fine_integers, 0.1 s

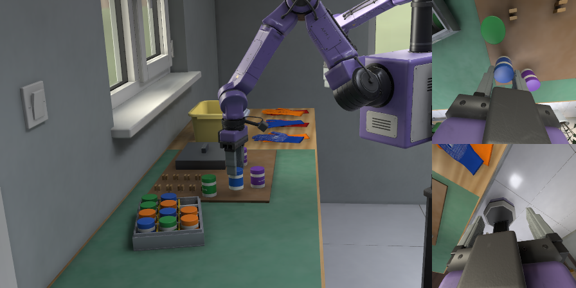R 513 -151 241, 0 0 -100, 0 -100 0, 94. L 313 488 93, 0 0 -100, 48 -88 0, 42. Base. Camera -914 1364 604, 80 -53 -28, -56 -83 -5
51297,-15085,24081,31406,-7,-7,9400,31294,48845,9273,30406,7817,34,4196,0,0,0

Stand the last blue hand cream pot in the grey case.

51273,-15146,24087,31416,-7,5,9400,30296,51518,13959,30564,7147,27,3204,-7,-6,1
